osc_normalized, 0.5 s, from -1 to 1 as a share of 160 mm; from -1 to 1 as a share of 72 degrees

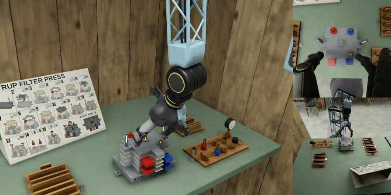R 506 371 1017, 41 15 -90, 38 -92 2, 98, tips 0 -69 178, 30 116 164, 0 52 180, -30 116 164. Base. Camera -208 553 1481, 90 -18 -40, -17 -98 6

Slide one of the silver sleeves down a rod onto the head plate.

[0.184, -0.400, 0.146, -0.089, 0.095, 0.137, -0.37, 0.000, -0.048, -0.024, 0.000, 0.050, -0.042, 0.000, 0.099, -0.011, 0.000, 0.093, -0.065, 0.000, 0.000, 0.000]
